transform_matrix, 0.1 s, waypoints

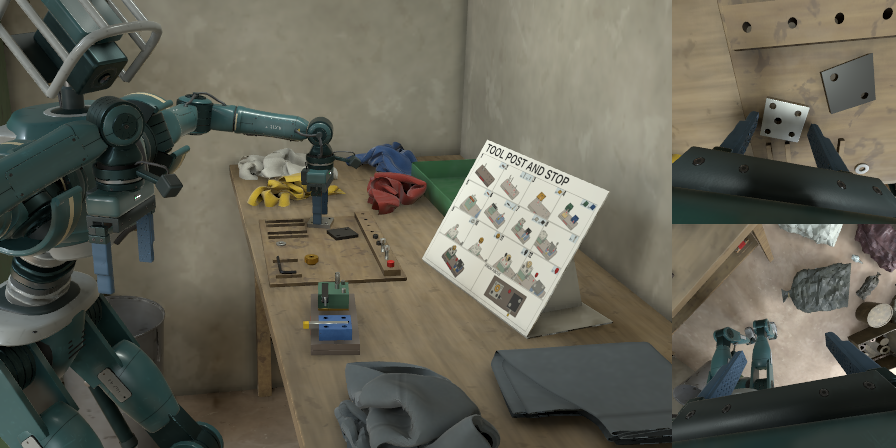R 289 -331 1059, 0 0 -100, 0 -100 0, 110. L 306 621 836, 0 0 -100, 8 -100 0, 69. Base. Camera 857 -1369 1519, -24 92 -32, 97 25 0
right matrix: 1.000 0.000 0.000 0.289 0.000 -1.000 0.001 -0.331 0.000 -0.001 -1.000 1.059; gripper: 0.110
left matrix: 0.997 0.083 0.000 0.306 0.083 -0.997 0.003 0.621 0.000 -0.003 -1.000 0.836; gripper: 0.069
base: 0.000 0.000 0.000

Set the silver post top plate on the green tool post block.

right matrix: 1.000 0.000 0.000 0.290 0.000 -1.000 0.000 -0.331 0.000 0.000 -1.000 1.059
left matrix: 0.996 0.093 0.002 0.307 0.093 -0.996 0.002 0.621 0.002 -0.002 -1.000 0.822
